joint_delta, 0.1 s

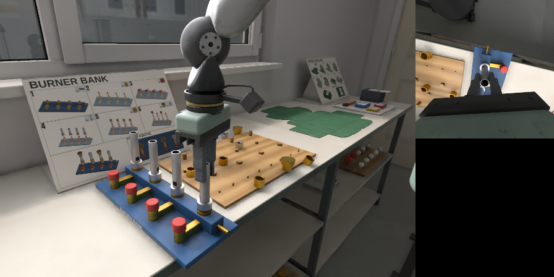R joints 42 40 21 104 -21 41 42, 504 -228 132, 0 0 -100, 79 62 0, 19. Torso joints 544. Base. Camera 655 156 358, -35 -86 -36, -93 37 1

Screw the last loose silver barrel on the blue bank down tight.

R442488423500575488721481 B500500500
